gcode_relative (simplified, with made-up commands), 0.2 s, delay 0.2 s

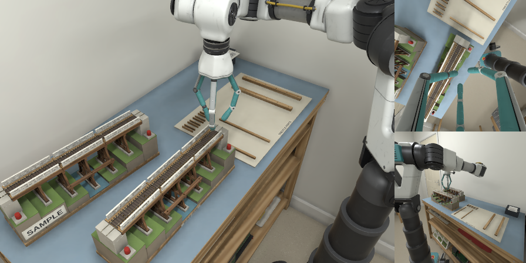R 391 -206 258, -1 1 -100, -73 68 2, 35, tips 0 -13 200, 25 14 199, -25 14 199. Base. Camera 500 480 817, -7 -75 -66, -100 9 0

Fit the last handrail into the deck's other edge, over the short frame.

G91 G1 X-1.8 Y1.3 Z5.2 A-0.1 B-0.3 C0.0 S34.2
